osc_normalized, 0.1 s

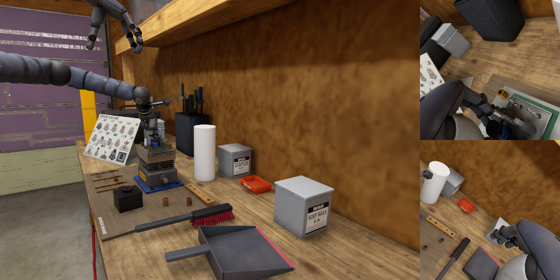R 435 73 573, 0 0 -100, 100 0 0, 96, tips 15 -12 123, 21 106 124, 4 106 125, -13 107 122, -28 104 102. L 649 436 234, 0 0 -100, -52 -85 0, 14, tips 15 -31 124, 24 -59 126, 7 -60 126, -10 -43 56, -22 -42 51. Base. Camera 290 -642 482, 52 82 -23, 85 -53 1

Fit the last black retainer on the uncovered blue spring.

[0.000, 0.000, 0.000, 0.000, 0.000, 0.000, -1.00, 0.000, 0.000, 0.000, 0.000, 0.000, 0.000, 0.000, 0.000, 0.000, 0.000, 0.000, 0.000, 0.000, 0.000, 0.000, 0.001, 0.000, -0.020, 0.000, 0.000, 0.000, 1.00, 0.000, 0.000, 0.000, 0.000, 0.000, 0.000, 0.000, 0.000, 0.000, 0.000, 0.000, 0.000, 0.000, 0.000, 0.000, 0.000, 0.000, 0.000]
